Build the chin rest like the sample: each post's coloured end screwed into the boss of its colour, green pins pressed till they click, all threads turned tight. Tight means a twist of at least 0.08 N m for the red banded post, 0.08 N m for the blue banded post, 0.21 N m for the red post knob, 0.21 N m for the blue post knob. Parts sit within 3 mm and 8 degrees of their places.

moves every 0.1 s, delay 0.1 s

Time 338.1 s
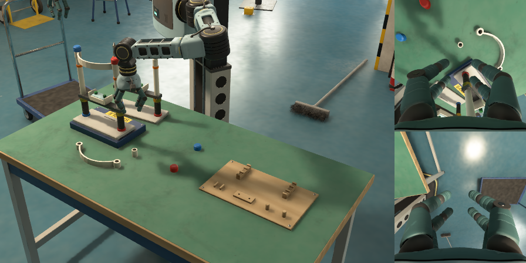C531 R339682813500600500430500572029t518477631i519523631m481523631r481478631e406637849 L441710637499600499404499471038t519527631i519473631m481474631r481527631e516643624

hold
hold
hold
hold
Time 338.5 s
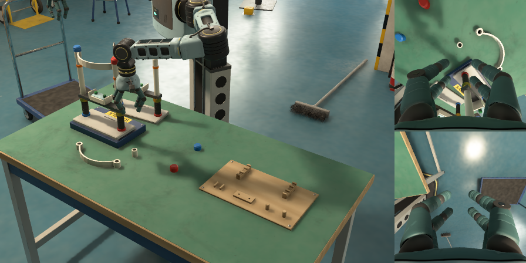C531 R338683813500600500430500572029t518477631i519523631m481523631r481478631e405637849 L440710637500600499404500471038t519527631i519473631m481474631r481527631e515643624

hold
hold
L501513500
L501527500
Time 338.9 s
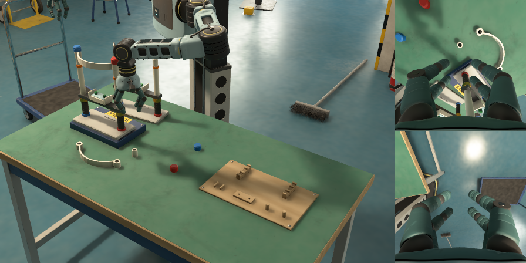C531 R339683813500600500430500572029t518477631i519523631m481523631r481478631e405637849 L440710637500600499404499471038t519527631i519473631m481474631r481527631e515643624

L501545500
L501557499
L501563499501500500500
L501563499
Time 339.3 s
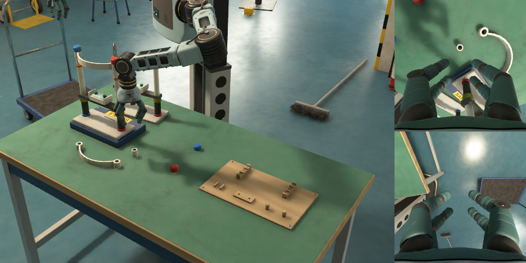C531 R339683813500600500430500572029t518477631i519523631m481523631r481478631e405637849 L440725637500600500404500471038t519527631i519473631m481474631r481527631e513646623

L502554500
L502543500
L502526501
L501513501
